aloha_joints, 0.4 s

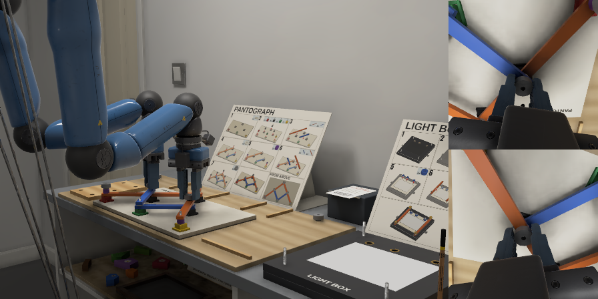R joints -11 -4 115 0 -111 165, 398 -153 907, 0 0 -100, -44 90 0, 25. L joints -31 4 106 0 -110 -164, 399 27 906, 0 0 -100, 26 97 0, 24. Torso joints 752. Base. Camera -429 -1256 1248, 64 75 -16, 76 -65 -1
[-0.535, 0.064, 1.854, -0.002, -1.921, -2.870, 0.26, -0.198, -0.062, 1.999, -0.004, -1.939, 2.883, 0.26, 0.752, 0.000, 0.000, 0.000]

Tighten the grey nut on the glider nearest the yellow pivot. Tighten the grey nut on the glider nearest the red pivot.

[-0.536, 0.065, 1.853, -0.004, -1.920, -2.923, 0.37, -0.197, -0.062, 1.997, -0.002, -1.939, 2.940, 0.42, 0.752, 0.000, 0.000, 0.000]
